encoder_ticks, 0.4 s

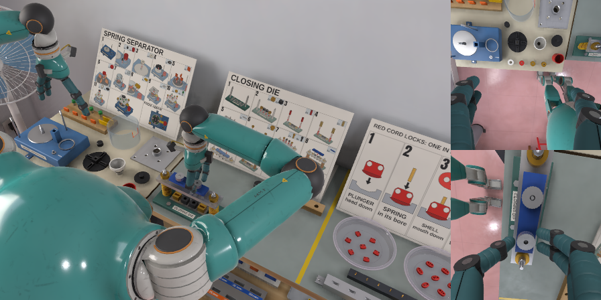R joints 88 42 -69 112 -94 92 -103, 385 -47 936, 0 0 -100, 98 17 0, 30, tips 0 -24 145, 12 23 147, -12 23 146. L joints 96 101 -56 126 -61 101 -38, 309 320 1128, 0 0 -100, 0 -100 0, 126, tips 0 75 145, 12 -74 147, -12 -74 147. Torso joints 475. Base. Camera -233 -458 1794, 63 33 -70, 49 -87 3
3047,2525,1262,3319,979,3094,881,30,0,-24,145,12,23,147,-12,23,146,3135,3202,1409,3485,1360,3192,1618,126,0,75,145,12,-74,147,-12,-74,147,475,0,0,2048

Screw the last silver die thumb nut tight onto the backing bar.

3054,2528,1252,3318,986,3083,295,23,0,-21,145,12,18,147,-12,20,146,3135,3202,1409,3485,1360,3192,1618,126,0,75,145,12,-74,147,-12,-74,147,475,0,0,2048
